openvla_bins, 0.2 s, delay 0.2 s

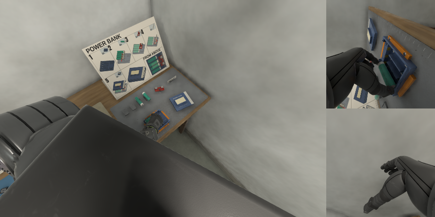R 249 -260 165, -42 -65 63, 91 -30 29, 81, tips 13 -10 103, 18 89 104, 3 90 105, -11 90 102, -24 88 86. L -56 63 681, -42 -9 90, -76 58 -29, 40, tips 13 -5 105, 12 -76 106, 5 -38 52, -8 -36 47, -18 -35 43. Base. Head 28 63. Camera 666, 0 -45 -89

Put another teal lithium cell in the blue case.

128 128 128 128 128 128 255 128 128 128 128 128 128 128 128 128 128 128 128 128 128 128 128 128 128 128 128 128 96 127 144 130 127 112 129 128 128 128 128 128 128 128 128 128 128 128 128 128 128
